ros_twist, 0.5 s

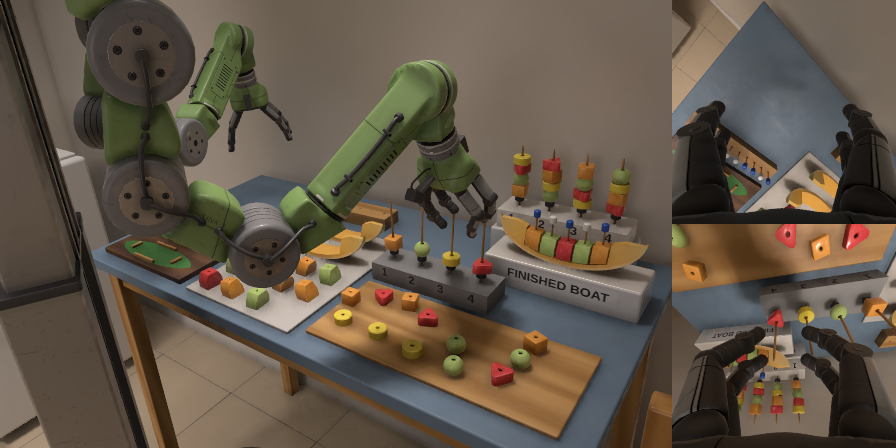R 523 -190 174, 37 15 -92, -38 93 0, 40, tips 19 -28 147, 18 28 147, -18 28 146, -18 -28 147. L 362 478 175, 15 14 -98, 94 -31 10, 126, tips 18 74 147, 18 -74 147, -18 -74 147, -18 74 147. Base. Camera 37 -910 583, 31 85 -43, 92 -38 -8

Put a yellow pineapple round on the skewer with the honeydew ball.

right_twist: {linear: {x: -0.198, y: -0.015, z: -0.062}, angular: {x: -0.01, y: -0.01, z: -0.58}}
right_gripper: {position: 0.040}
right_thumb: {thumb_x: 0.000, thumb_y: 0.000, thumb_z: 0.000}
right_index: {index_x: 0.000, index_y: 0.000, index_z: 0.000}
right_middle: {middle_x: 0.000, middle_y: 0.000, middle_z: 0.000}
right_ring: {ring_x: 0.000, ring_y: 0.000, ring_z: 0.000}
left_twist: {linear: {x: 0.000, y: 0.000, z: 0.000}, angular: {x: 0.00, y: 0.00, z: 0.00}}
left_gripper: {position: 0.126}
left_thumb: {thumb_x: 0.000, thumb_y: 0.000, thumb_z: 0.000}
left_index: {index_x: 0.000, index_y: 0.000, index_z: 0.000}
left_middle: {middle_x: 0.000, middle_y: 0.000, middle_z: 0.000}
left_ring: {ring_x: 0.000, ring_y: 0.000, ring_z: 0.000}
cmd_vel: {linear: {x: 0.000, y: 0.000}, angular: {z: 0.000}}
